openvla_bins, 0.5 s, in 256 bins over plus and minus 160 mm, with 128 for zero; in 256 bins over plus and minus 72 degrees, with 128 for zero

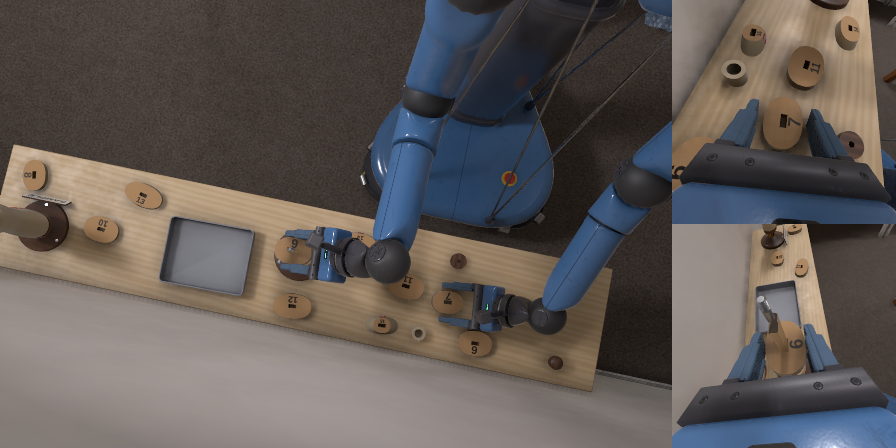R -83 51 1162, -76 -5 65, 14 -99 8, 52. L 248 174 1359, -76 -3 65, 11 -99 8, 65. Base. Camera 1389, 0 -9 -100

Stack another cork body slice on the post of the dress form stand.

128 132 180 128 128 128 89 128 128 129 128 128 128 87 128 128 128
